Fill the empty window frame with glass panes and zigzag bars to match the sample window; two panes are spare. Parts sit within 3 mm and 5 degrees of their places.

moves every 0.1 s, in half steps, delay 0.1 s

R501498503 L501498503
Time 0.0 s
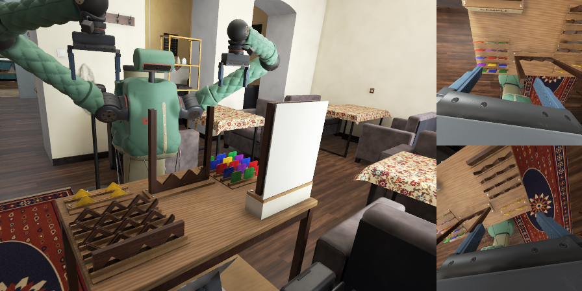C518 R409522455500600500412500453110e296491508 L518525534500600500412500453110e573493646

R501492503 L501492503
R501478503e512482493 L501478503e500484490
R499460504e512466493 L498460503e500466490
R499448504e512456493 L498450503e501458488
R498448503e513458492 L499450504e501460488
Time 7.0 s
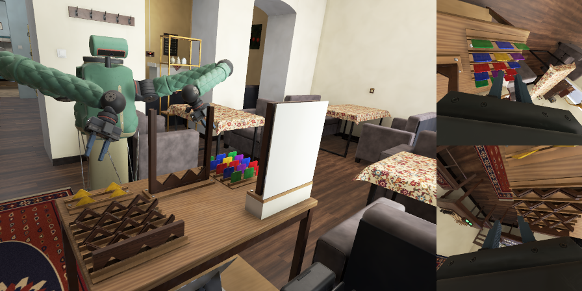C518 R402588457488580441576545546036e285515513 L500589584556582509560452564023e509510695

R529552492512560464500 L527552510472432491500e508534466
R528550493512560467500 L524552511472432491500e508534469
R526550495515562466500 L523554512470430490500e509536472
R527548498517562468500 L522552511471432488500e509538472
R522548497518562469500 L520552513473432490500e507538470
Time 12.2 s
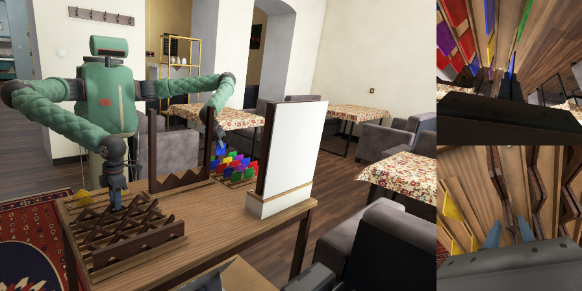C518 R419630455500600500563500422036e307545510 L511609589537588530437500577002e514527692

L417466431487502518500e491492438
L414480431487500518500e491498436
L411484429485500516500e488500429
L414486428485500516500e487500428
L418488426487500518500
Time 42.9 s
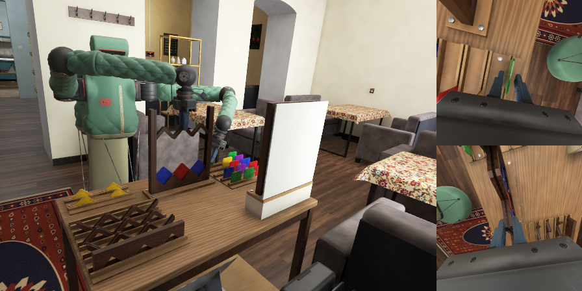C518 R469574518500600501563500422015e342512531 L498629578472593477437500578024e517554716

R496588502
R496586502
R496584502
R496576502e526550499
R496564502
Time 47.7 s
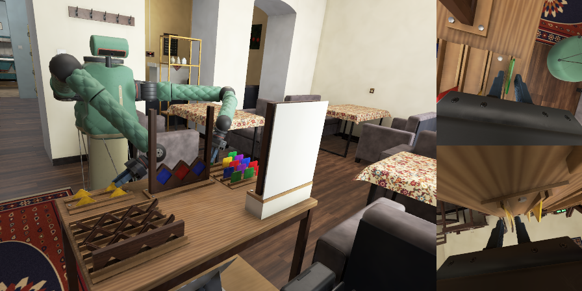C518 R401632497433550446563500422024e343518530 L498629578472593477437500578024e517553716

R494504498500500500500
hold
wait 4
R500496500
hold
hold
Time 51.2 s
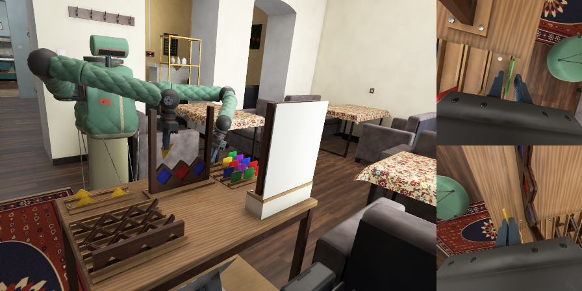C518 R451597523498600499563500422002e327516522 L498629578472593477437500578024e517553716

R582472521525500466500
R583474519525500466500
R586480522526500469500
R582498521524500471500
R574520521519500474500
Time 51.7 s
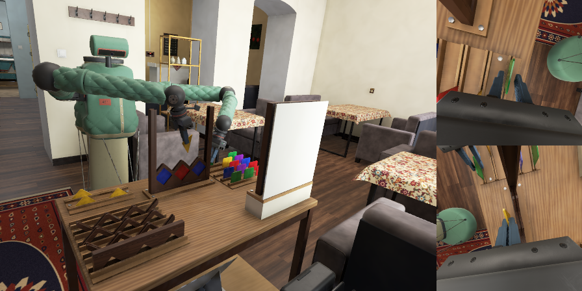C518 R474590529526594521563500422002e333529521 L498629578472593477437500578024e517553716

R561538518516502479500
R541548518
R524548518504500495500
R515536516
R510524510
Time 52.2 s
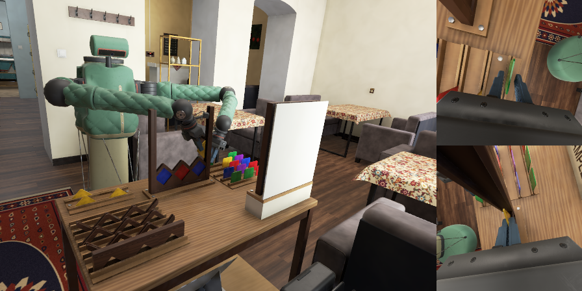C518 R489599533539587532563501422002e340543522 L498629578472593477437500578024e517553716

R505514506
R499506504
R498502503
hold
hold
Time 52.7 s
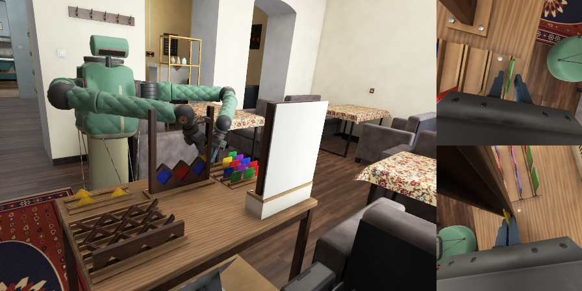C518 R491604535539587532563500422002e342545523 L498629578472593477437500578024e517553716

hold
R496500502
R496502505
R496506505
R498506503
R499506502
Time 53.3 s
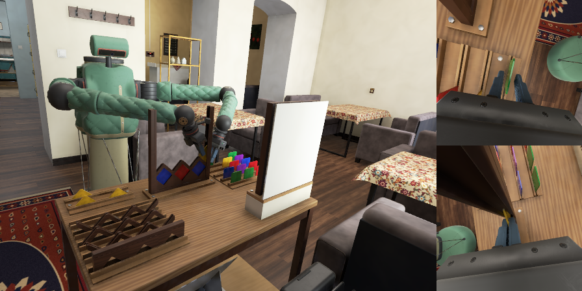C518 R491605536539587532563500422002e342546523 L498629578472593477437500578024e517553716

R497504500
hold
R496498502
hold
R497498500
R497498500500500500522 L497496500500500500476
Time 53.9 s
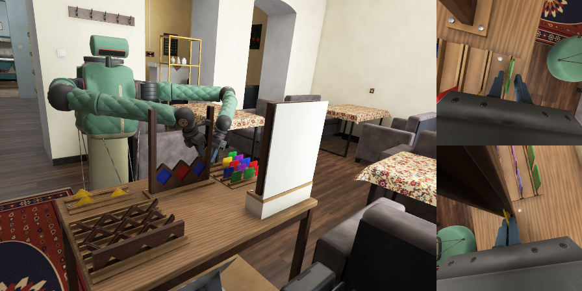C518 R491607536539587532563500422002e342547523 L498629578472593477437500578024e517553716

hold
hold
hold
hold
hold
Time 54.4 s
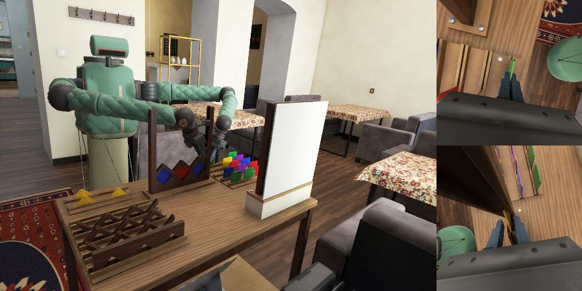C518 R491607536539587532563500422024e342547523 L498629578472593477437500578002e517553716

R497494500
R496482499 L497486500
R490468497 L498472499501500498500
R475454496 L495454496502500497500e501484478
R456452495 L484442491504500495500e501478476
R428462496e450482477 L468438479508500489500e500472450
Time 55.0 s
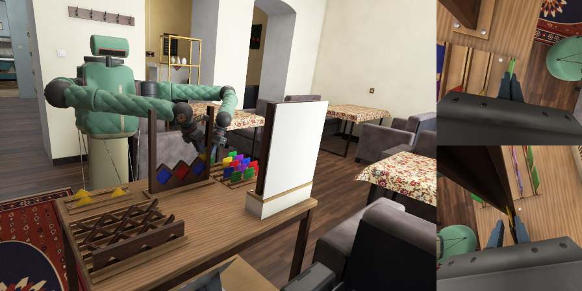C518 R487600535539587532563500422024e340544522 L497623577473594478437500578002e517552715

R403480500e424490468 L454440465514500481500
R390492500e413494465 L438440449520500477500
R387508501 L432450444522500474500
R391512496501500498500 L433452440524500471500
R393514490 L436454435524500471500
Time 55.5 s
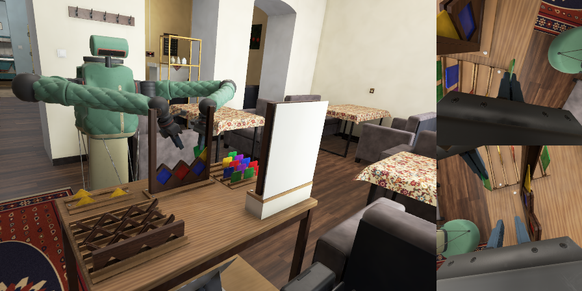C518 R462598534539586531563500422024e316538513 L483609566491599493437500577002e517540696

R394516475502500497500 L445454424523500470500e460442340
R399516462505498496500 L459454414523500470500e450446343
R405518447506498495500 L479456407520500473500e441454346
R416518439506500495500 L498464406520500477500
R420520430505500494500 L511472408517500478500
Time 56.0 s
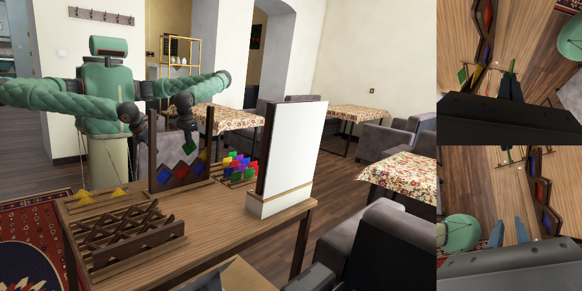C518 R435603524543584534563500422024e288543507 L473598544517598514437500577002e506525659

R425518427505500494500 L513482415514500481500
R426518422506500492500 L513498430509500484500
R429518422506500492500 L510512450507500488500
R431518421508500493500 L509524474
R433518420508500493500 L504526491501502498500
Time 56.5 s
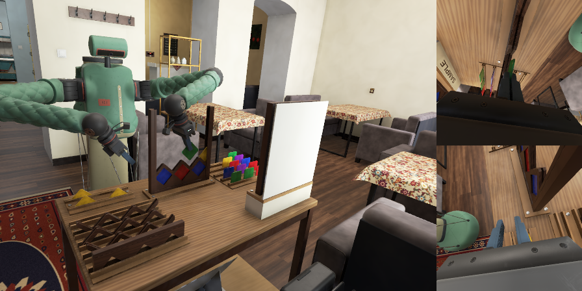C518 R416609504548579539563500422024e267553507 L476597525530592525436500577002e493522634

R436520425506500492500 L503522500500502500500
R434522421506500492500 L502514501
R434524421507500490500 L500504503
R436524422507500490500e481536506
R437526423507500490500
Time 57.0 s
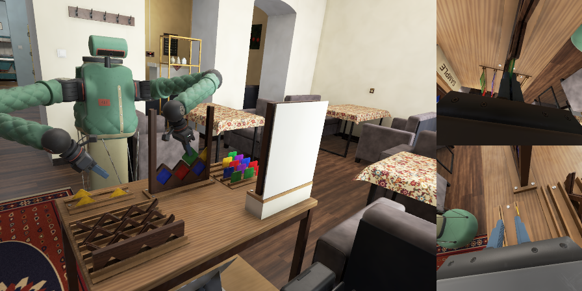C518 R398615482554571544563500422024e253564509 L476602524531592525437500578002e492524631

R441530426506500492500
R451542436506500492500
R468546453505500494500
R485550476504500495500
R501544498
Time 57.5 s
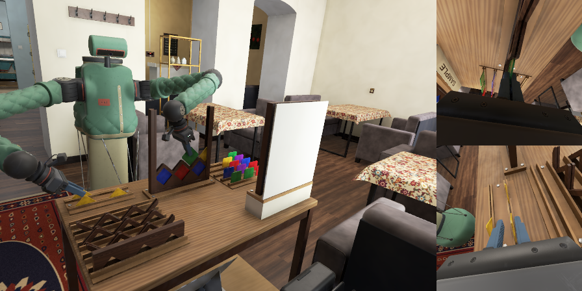C518 R385626465559565548563500422024e248572510 L476602524531592525437500578002e492524631

R510536510
R508522509
R505512506
hold
hold
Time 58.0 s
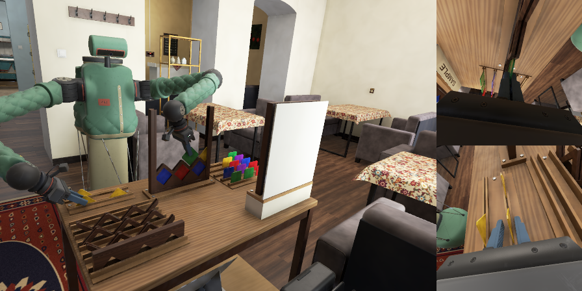C518 R386634466560564548563500422024e250577511 L476602524531592525437500578002e492524631

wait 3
R502494504 L504498505
hold
L502496504
hold
hold
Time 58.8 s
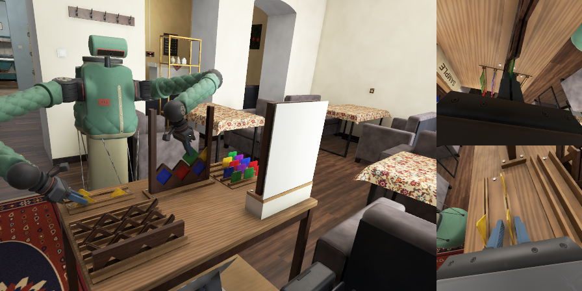C518 R387634466560564548563500422024e250577511 L477602524531592525437500578002e492524632

L500504503
L499510504
L499510504499498502500
L500508503
L500508503500500500500
